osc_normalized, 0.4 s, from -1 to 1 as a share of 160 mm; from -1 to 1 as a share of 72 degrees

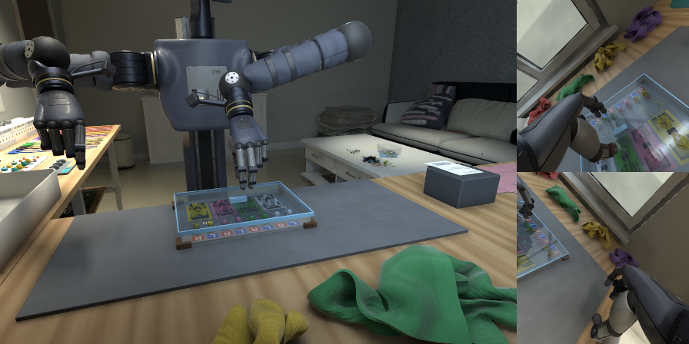R 464 -303 164, 0 0 -100, 97 26 0, 37, tips 15 11 114, 15 83 115, 6 43 74, -10 40 66, -21 39 60. L 468 11 100, 3 1 -100, -100 1 -3, 58, tips 15 -10 124, 24 -83 125, 7 -83 126, -10 -40 66, -21 -39 60. Base. Camera 1110 -147 324, -91 28 -30, 29 96 -2

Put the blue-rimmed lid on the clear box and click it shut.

[0.000, 0.000, 0.000, 0.000, 0.000, 0.000, 0.23, 0.000, 0.000, 0.000, 0.000, 0.000, 0.000, 0.000, 0.000, 0.000, 0.000, 0.000, 0.000, 0.000, 0.000, 0.000, 0.002, 0.664, 0.151, -0.003, 0.006, -0.049, -0.20, 0.000, 0.000, 0.000, 0.000, 0.000, 0.000, 0.000, 0.000, 0.000, 0.000, 0.000, 0.000, 0.000, 0.000, 0.000, 0.000, 0.000, 0.000]
